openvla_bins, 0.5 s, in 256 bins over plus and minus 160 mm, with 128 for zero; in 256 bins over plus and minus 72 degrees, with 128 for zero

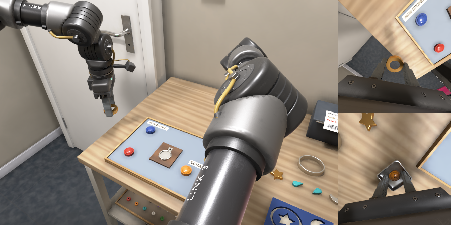R 236 80 737, 4 79 61, -97 17 -15, 36. L -190 -16 789, 4 79 62, 5 61 -79, 44. Camera 546, -4 -79 -61

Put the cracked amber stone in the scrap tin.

126 112 116 128 128 128 83 128 128 128 128 128 128 79
